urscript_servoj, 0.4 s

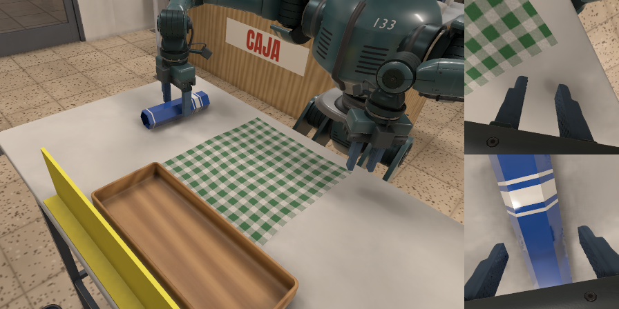R joints 95 63 -96 111 -89 87 -130, 428 -287 39, 1 1 -100, 5 100 1, 80. L joints 119 53 -115 140 -80 77 -53, 291 179 62, 0 0 -100, -71 70 0, 33. Torso joints 320. Base. Camera 880 354 498, -57 -53 -62, -72 69 7
servoj([1.6542, 1.0970, -1.6685, 1.9288, -1.5458, 1.5257, -2.2668]) # right
rq_move(70) # right
servoj([2.0765, 0.9270, -1.9985, 2.4428, -1.3891, 1.3397, -0.9219]) # left
rq_move(179) # left
set_torso([0.320])
set_base([0.000, 0.000, 0.0000])

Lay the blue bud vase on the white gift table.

servoj([1.6162, 1.0971, -1.6835, 1.9282, -1.5793, 1.4852, -2.2659]) # right
set_base([0.000, 0.000, -0.0001])
